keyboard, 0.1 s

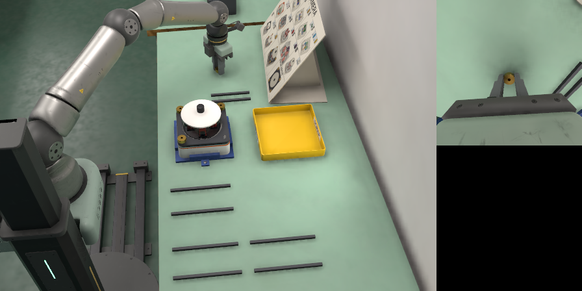R -29 1097 1370, 0 100 0, 56 0 -83, 22. Base. Camera 1912, -2 74 68, 100 3 0

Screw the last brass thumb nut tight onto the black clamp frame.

> r11 s1 q1 x22
